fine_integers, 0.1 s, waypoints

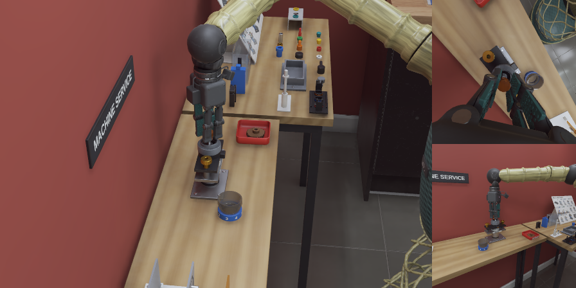R 720 -28 169, 0 -1 -100, -58 82 -1, 21. Camera 585 1256 1002, 8 -83 -56, -100 -9 -1
71971,-2803,16941,9460,-29876,165,2129

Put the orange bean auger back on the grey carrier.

71914,-2667,16749,9470,-29889,150,1261
